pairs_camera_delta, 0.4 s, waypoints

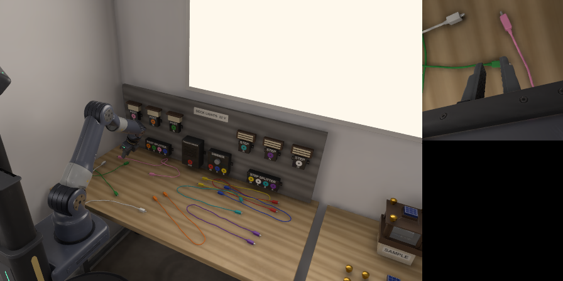R -484 80 1790, -45 64 62, 46 -43 78, 24. Base. Camera 1037, 4 -87 -49

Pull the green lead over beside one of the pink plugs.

position x=-97 y=+33 z=-89 rotation rx=-1.0 ry=-13.6 rz=-14.7 grip=+3
